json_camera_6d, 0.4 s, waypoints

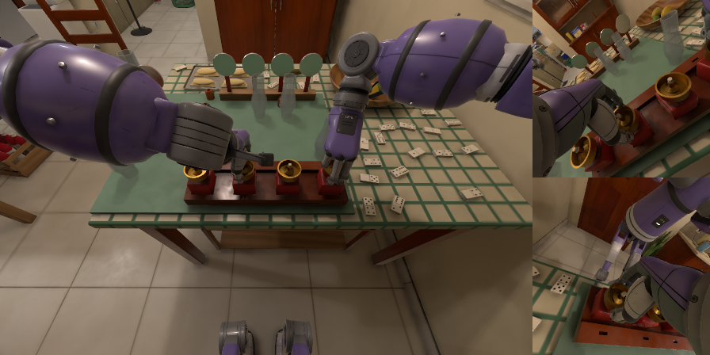R 162 -20 457, 0 57 82, -27 79 -55, 45, tips 14 16 124, 24 76 125, 7 75 125, -10 40 61. L -58 -23 459, 0 57 82, -8 82 -57, 46, tips 15 -15 124, 23 -77 125, 5 -75 125, -10 -41 61. Base. Head 0 56. Camera 483, 0 -57 -82
{"right": {"position": [0.162, -0.020, 0.457], "rotation": [0.963, 0.222, -0.152, -0.269, 0.792, -0.548], "gripper": 0.045, "thumb": [0.014, 0.016, 0.124], "index": [0.024, 0.076, 0.125], "middle": [0.007, 0.075, 0.125], "ring": [-0.010, 0.040, 0.061]}, "left": {"position": [-0.058, -0.023, 0.459], "rotation": [0.997, 0.066, -0.042, -0.079, 0.820, -0.566], "gripper": 0.046, "thumb": [0.015, -0.015, 0.124], "index": [0.023, -0.077, 0.125], "middle": [0.005, -0.075, 0.125], "ring": [-0.010, -0.041, 0.061]}, "base": [0.000, 0.000, 0.000], "head": [-0.001, 0.970]}

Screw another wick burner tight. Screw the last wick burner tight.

{"right": {"position": [0.162, -0.020, 0.458], "rotation": [0.492, 0.717, -0.494, -0.871, 0.405, -0.279], "gripper": 0.030, "thumb": [0.018, 0.050, 0.114], "index": [0.022, 0.057, 0.121], "middle": [0.006, 0.058, 0.119], "ring": [-0.010, 0.041, 0.057]}, "left": {"position": [-0.057, -0.023, 0.460], "rotation": [0.641, 0.631, -0.438, -0.768, 0.524, -0.368], "gripper": 0.031, "thumb": [0.017, -0.050, 0.114], "index": [0.022, -0.059, 0.121], "middle": [0.006, -0.059, 0.121], "ring": [-0.010, -0.042, 0.057]}, "base": [0.000, 0.000, 0.000], "head": [-0.002, 0.968]}
